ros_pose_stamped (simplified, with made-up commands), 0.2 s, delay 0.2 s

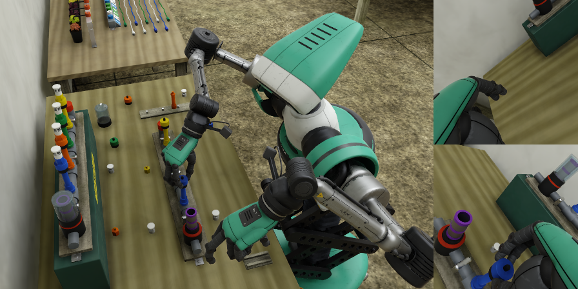R 497 58 146, 4 6 -100, 86 50 6, 20, tips 15 26 124, 26 60 125, 6 62 124, -10 43 56, -22 42 51. L 441 398 274, 0 0 -100, -100 0 0, 96, tips 15 12 123, 24 -105 124, 6 -106 125, -10 -40 66, -21 -39 59. Base. Camera 611 865 1001, -19 -72 -67, -96 27 -1
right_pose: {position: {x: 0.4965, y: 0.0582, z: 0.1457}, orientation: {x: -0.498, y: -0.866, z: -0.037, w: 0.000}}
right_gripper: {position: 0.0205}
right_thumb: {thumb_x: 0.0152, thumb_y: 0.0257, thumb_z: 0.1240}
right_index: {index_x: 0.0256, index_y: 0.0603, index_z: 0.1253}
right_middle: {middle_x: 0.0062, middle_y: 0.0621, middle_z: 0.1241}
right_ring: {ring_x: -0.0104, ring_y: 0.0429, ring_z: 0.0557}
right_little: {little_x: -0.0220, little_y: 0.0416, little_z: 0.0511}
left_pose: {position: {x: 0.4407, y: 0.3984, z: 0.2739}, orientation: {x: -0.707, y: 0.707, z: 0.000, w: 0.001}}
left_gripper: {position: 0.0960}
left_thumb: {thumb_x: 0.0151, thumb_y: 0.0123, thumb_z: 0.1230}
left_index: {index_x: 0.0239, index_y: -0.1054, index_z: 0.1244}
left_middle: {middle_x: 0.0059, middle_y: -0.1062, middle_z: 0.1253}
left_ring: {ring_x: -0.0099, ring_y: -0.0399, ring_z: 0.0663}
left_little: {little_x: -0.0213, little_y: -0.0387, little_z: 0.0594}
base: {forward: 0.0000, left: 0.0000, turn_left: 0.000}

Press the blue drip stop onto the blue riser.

right_pose: {position: {x: 0.4967, y: 0.0582, z: 0.1387}, orientation: {x: -0.498, y: -0.867, z: -0.028, w: 0.004}}
right_gripper: {position: 0.0058}
right_thumb: {thumb_x: 0.0182, thumb_y: 0.0546, thumb_z: 0.1142}
right_index: {index_x: 0.0217, index_y: 0.0461, index_z: 0.1196}
right_middle: {middle_x: 0.0052, middle_y: 0.0503, middle_z: 0.1194}
right_ring: {ring_x: -0.0107, ring_y: 0.0426, ring_z: 0.0557}
right_little: {little_x: -0.0214, little_y: 0.0408, little_z: 0.0514}
left_pose: {position: {x: 0.4434, y: 0.3992, z: 0.2727}, orientation: {x: -0.707, y: 0.707, z: 0.000, w: 0.000}}
left_thumb: {thumb_x: 0.0150, thumb_y: 0.0120, thumb_z: 0.1231}
left_index: {index_x: 0.0231, index_y: -0.1057, index_z: 0.1242}
left_middle: {middle_x: 0.0060, middle_y: -0.1062, middle_z: 0.1253}
left_ring: {ring_x: -0.0100, ring_y: -0.0400, ring_z: 0.0662}
left_little: {little_x: -0.0210, little_y: -0.0387, little_z: 0.0593}
base: {forward: 0.0000, left: 0.0001, turn_left: 0.000}
